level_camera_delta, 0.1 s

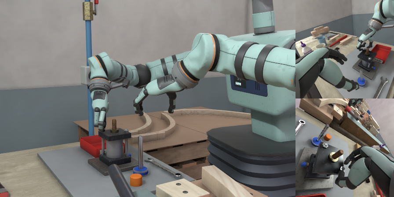R -130 231 914, 0 100 1, -1 1 -100, 11, tips 14 23 90, 15 55 91, 6 37 62. L 19 146 779, -7 82 57, 99 0 11, 60, tips 12 -3 105, 20 -75 105, 6 -76 105. Base. Camera 346, 0 15 99, 100 0 0

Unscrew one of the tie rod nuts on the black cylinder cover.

R500500501500545500501t500500500i500500500m500500500 L500500500500500500501t500500500i500500500m500500500 B500500500
